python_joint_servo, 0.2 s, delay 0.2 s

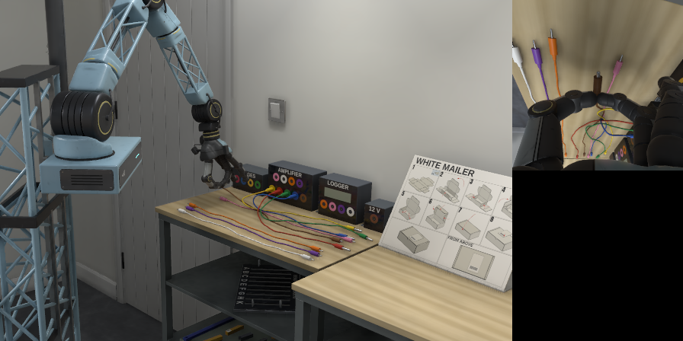R joints -77 46 -20 113 11 22 1, 403 506 69, 17 -6 -98, 61 79 6, 0, tips 0 -13 158, 30 108 169, 0 8 160, -30 108 169. Torso joints 655. Base. Camera 548 -1797 757, -1 97 -26, 100 1 1
arm.servo_j([-1.344, 0.798, -0.357, 1.970, 0.185, 0.383, 0.011])
arm.gripper.move(0.000)
arm.move_thumb(0.000, -0.013, 0.158)
arm.move_index(0.030, 0.108, 0.169)
arm.move_middle(0.000, 0.008, 0.160)
arm.move_ring(-0.030, 0.108, 0.169)
torso.move(0.655)
base.move(0.000, 0.000, 0.000)

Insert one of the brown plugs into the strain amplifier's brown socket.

arm.servo_j([-1.232, 0.774, -0.414, 1.965, 0.361, 0.538, 0.234])
arm.move_thumb(0.000, -0.006, 0.154)
arm.move_index(0.030, 0.107, 0.169)
arm.move_middle(0.000, -0.003, 0.154)
arm.move_ring(-0.030, 0.107, 0.170)
